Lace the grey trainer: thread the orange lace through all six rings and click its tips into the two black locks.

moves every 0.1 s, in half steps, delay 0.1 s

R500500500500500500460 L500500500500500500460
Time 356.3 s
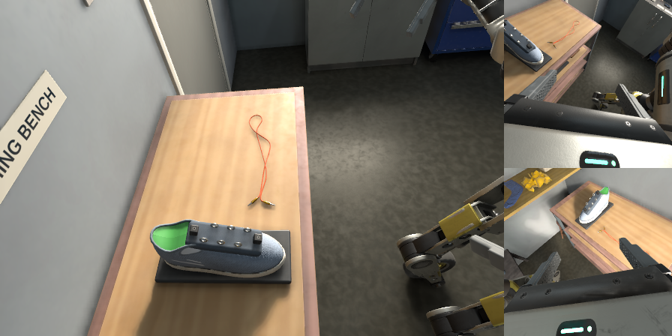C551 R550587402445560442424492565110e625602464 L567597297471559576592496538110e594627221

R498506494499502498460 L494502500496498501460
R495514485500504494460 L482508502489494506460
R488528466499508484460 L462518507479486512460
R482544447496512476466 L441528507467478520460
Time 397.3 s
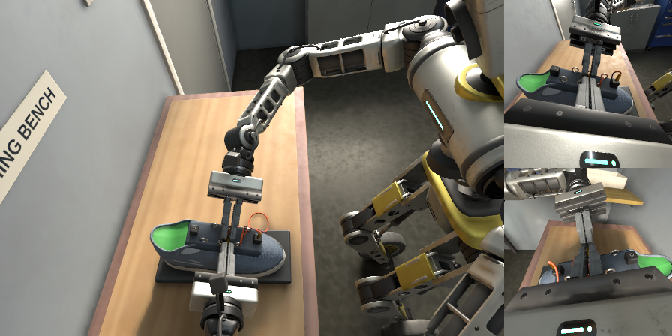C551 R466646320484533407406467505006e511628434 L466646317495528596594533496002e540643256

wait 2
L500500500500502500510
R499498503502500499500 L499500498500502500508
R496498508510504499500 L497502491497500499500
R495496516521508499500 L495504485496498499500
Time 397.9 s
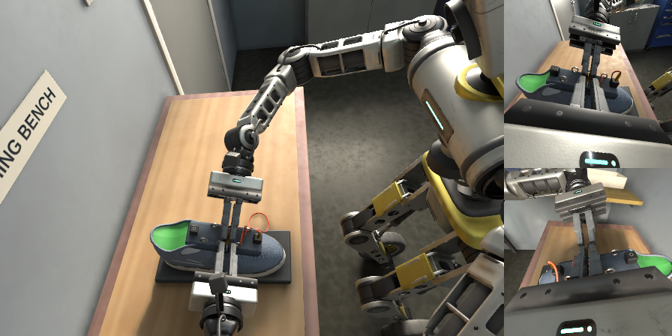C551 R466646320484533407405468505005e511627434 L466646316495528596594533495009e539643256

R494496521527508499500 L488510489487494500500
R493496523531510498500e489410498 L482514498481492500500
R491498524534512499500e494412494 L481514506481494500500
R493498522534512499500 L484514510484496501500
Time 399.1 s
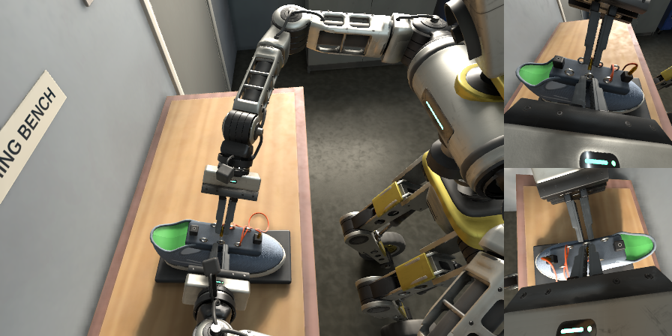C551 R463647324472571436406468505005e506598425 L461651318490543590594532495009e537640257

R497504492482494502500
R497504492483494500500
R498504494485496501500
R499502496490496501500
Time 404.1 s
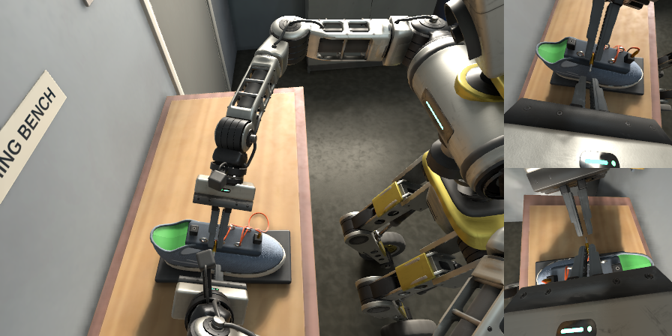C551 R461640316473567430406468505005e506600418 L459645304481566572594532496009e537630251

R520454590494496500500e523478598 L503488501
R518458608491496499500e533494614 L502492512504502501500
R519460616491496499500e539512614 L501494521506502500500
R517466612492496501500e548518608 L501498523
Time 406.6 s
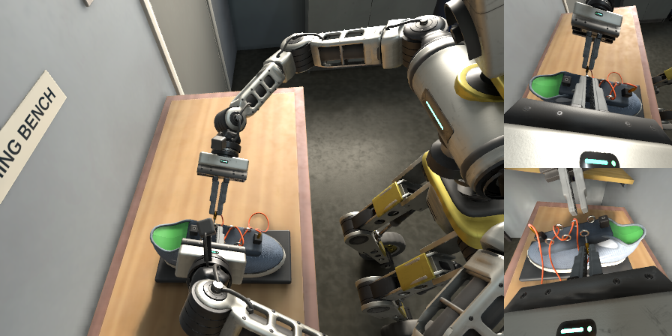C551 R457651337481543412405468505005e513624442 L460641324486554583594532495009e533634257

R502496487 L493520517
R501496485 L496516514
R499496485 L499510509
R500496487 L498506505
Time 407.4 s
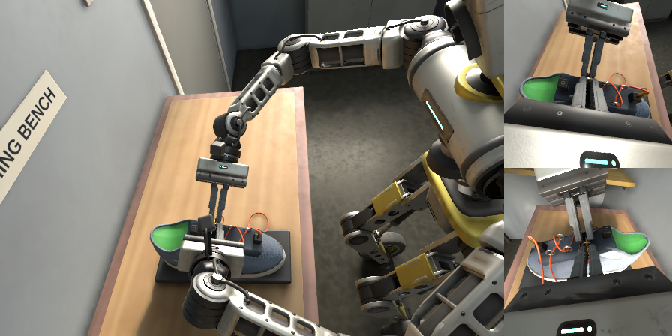C551 R458649332481543412405468505005e511622438 L458647328486554583594532495009e532637260

hold
L500500500500500500491
hold
hold
hold
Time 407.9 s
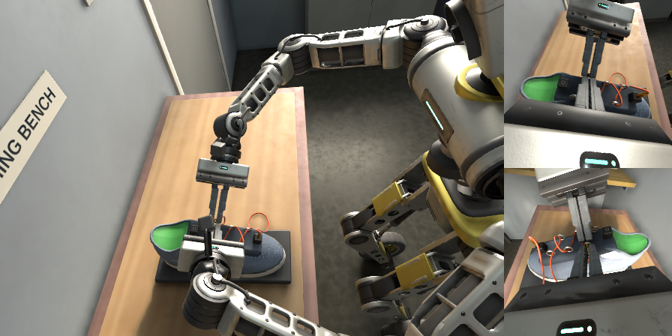C551 R458649331481543412405468505005e511622438 L458647328486554583594532495002e532637260

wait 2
R498500501500500500510
R498500501500500500507
hold
R501500497
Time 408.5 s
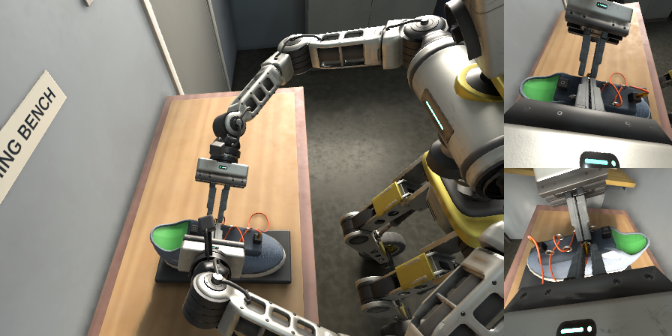C551 R457649332481543412405468505012e511622438 L458647328486554583594532495002e532637260

R504496499 L499496496
R504488501 L500496487
R507478502 L502494480
R511470501 L502494476
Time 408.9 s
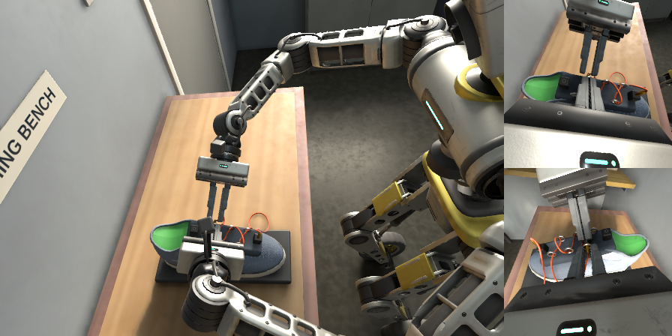C551 R458648332481543412405468505012e511621439 L458647327486554583594532495002e532636259

R510468499498500501500 L500492475502500499500
R508474493496498501500 L498490475504500501500
R502482482494496500500 L497490480511502501500
R499490471489496499500 L498494482516506499500
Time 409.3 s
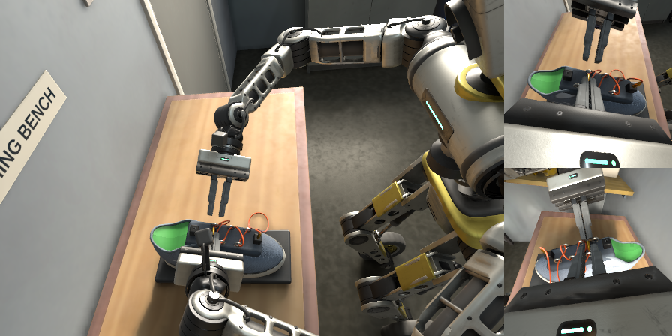C551 R460642331481542411406467505012e511618440 L458645322486553584594533495002e533635258

R494496464487496500500 L497496486523508499500
R492500465490496501500 L498494488527510499500
R492504471492498501500 L499494490527510499500
R495508479 L497496491523508499500
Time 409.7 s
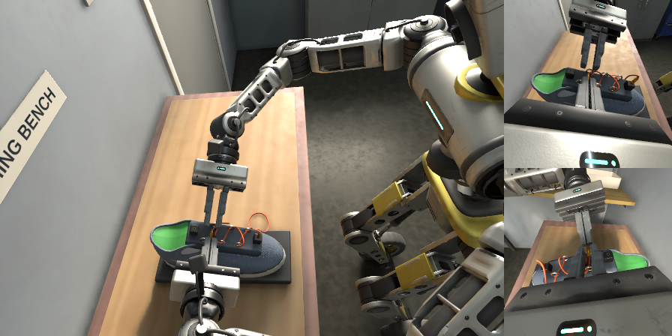C551 R459640324484535408406468504012e510623434 L458643318491539592594533495002e533638259

R495510485498500501500 L498498494515504499500
R496508489 L499498498506502500500
R497506492
hold
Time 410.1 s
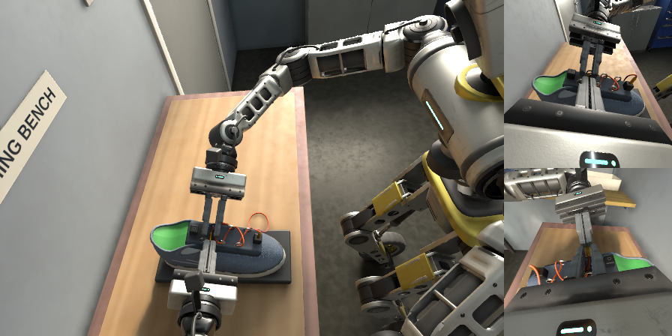C551 R458642320484533407406467505012e509626430 L458643317495528596594533496002e532639262

hold
hold
R501500502500500500488
hold
hold
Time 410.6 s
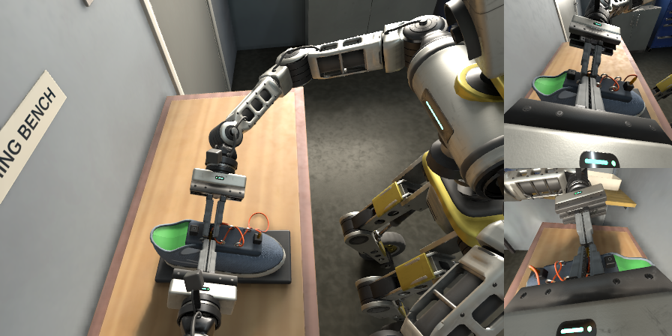C551 R458643320484533407406467505006e509626430 L457643317495528596594533495002e531639262

hold
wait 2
R498500501 L501500497500500500510
R498500501502502499500 L501500496500500500508
R499500504508508499500e495466510 L499500490498500501500
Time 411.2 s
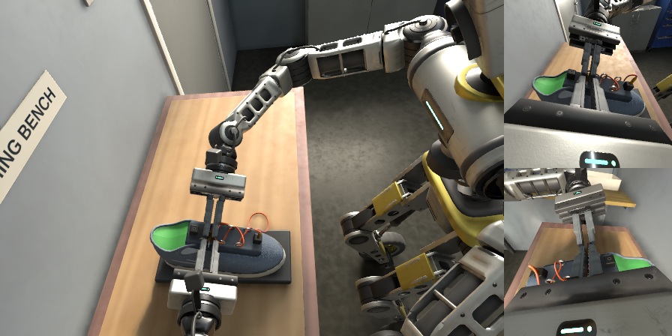C551 R458643320484533407406467505005e509626430 L458643317495528596594533496011e532639262

R499498509516514497500 L497502484494502500500
R498496513522520497500 L494504487484502501500
R497496516524522496500 L490508495473502503500
R498496518524524496500e501378491 L490508501468502505500
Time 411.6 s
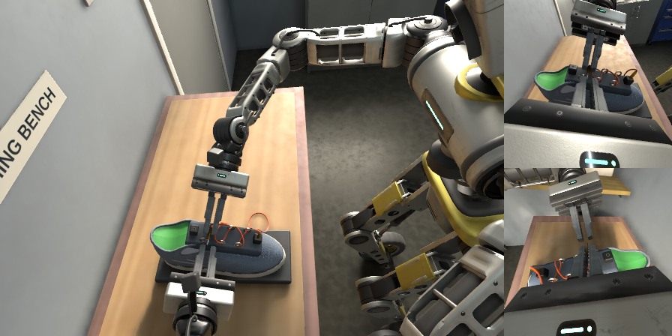C551 R457642322474544414406468512005e507614432 L456643314496536593594533492009e530636262

R498496518523524494500e506380475 L489508504464502506500
R497496516525522493500 L486508503464504506500
R496498514528520495500 L486506503465504503500
R496504508530518494500 L489508504473502503500
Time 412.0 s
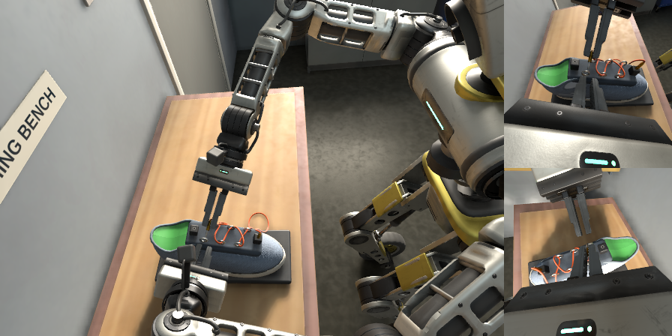C551 R457641326463560429408468521005e508590427 L454645315496559581592533481009e527630263

R497506499529514492500 L493508504482500502500
R495508491521508493500 L494508508490500501500
R494508489511504496500 L496508512
R494510487500500500500 L498508511
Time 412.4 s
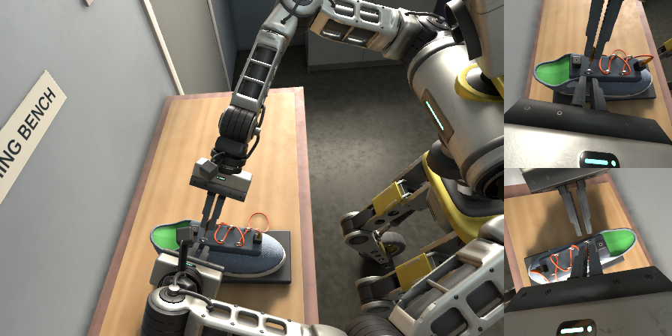C551 R456643325460573444408468524005e510582418 L452647316496568573592532476009e524626265

R495510487491498503500 L499506509
R494510489483494506500
R494508494477492506500 L501502502
R496506493475490507500
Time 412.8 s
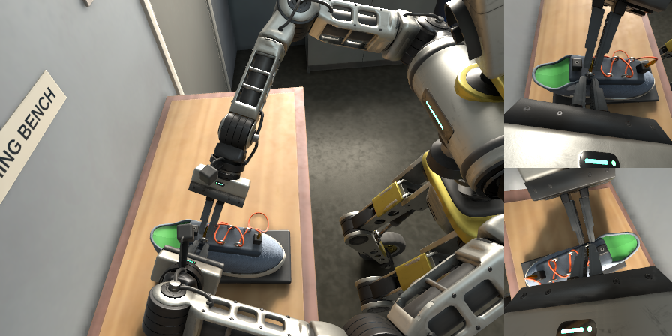C551 R454645323460567438408468524005e509585417 L452648318495568573592532476009e524627266

R498504494477492506500
R498502494482494504500
R498500494486496503500
R497500499492498503500
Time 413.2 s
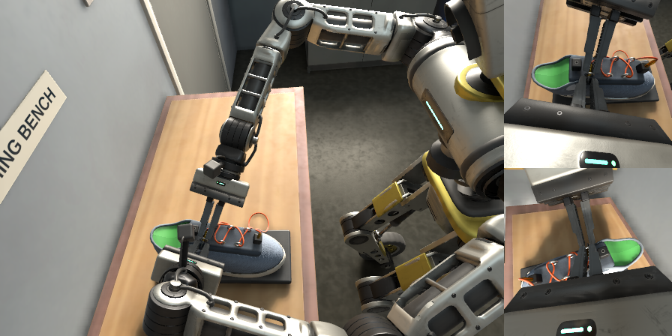C551 R454645322462555426408468524005e507591422 L452648318495568573592532476009e524627266

hold
hold
L500500500500500500491
hold
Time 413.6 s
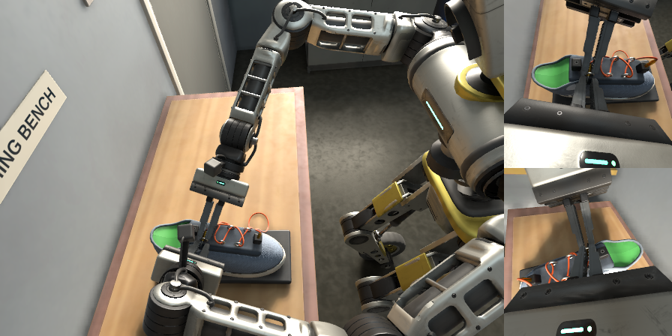C551 R454645322461553425408468524005e507593423 L452648318495568573592532476009e524627266

hold
hold
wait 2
R497500499500500500510
R497500499500500500507
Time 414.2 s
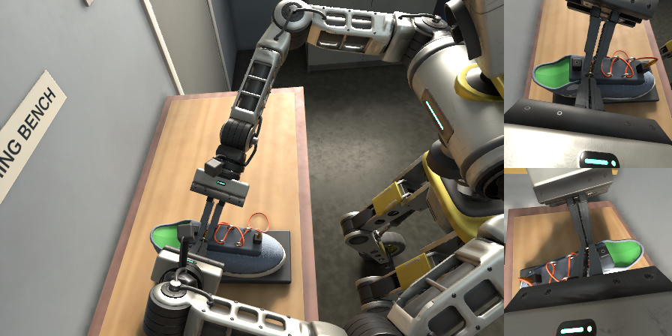C551 R454646322462553425408468524005e507593423 L452648318495568573592532477002e524627266

hold
hold
R498496501 L497502492
R501490502 L494504483
